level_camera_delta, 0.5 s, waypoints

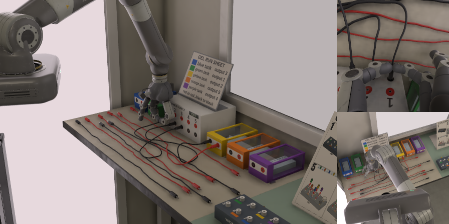R -43 778 1883, 0 100 2, -62 -2 79, 0, tips 0 -13 158, 30 95 176, 0 8 160, -30 94 176. Base. Camera 1590, -1 36 93, 100 1 0

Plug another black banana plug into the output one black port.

R512498508501500499500t500508495i500500500m500488493r500500500 B500500500
